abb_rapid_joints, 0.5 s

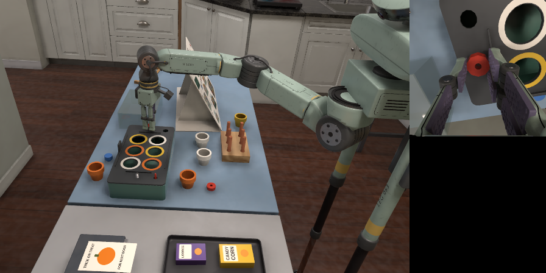R joints 54 98 -86 67 -84 97 -153, 820 -211 95, 0 0 -100, 21 98 0, 27. Torso joints 603. Base. Camera 636 782 710, -1 -83 -55, -100 -2 5
MoveAbsJ [53.7,98.2,-86.2,67.4,-83.8,96.6,-153.3], vmax, fine, tool0;
g_MoveTo 26.7;
Set_torso [602.8];
Set_base [0.0,0.0,0.0];

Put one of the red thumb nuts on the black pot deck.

MoveAbsJ [53.8,99.2,-87.9,67.6,-82.4,95.4,-102.6], vmax, fine, tool0;
g_MoveTo 20.9;
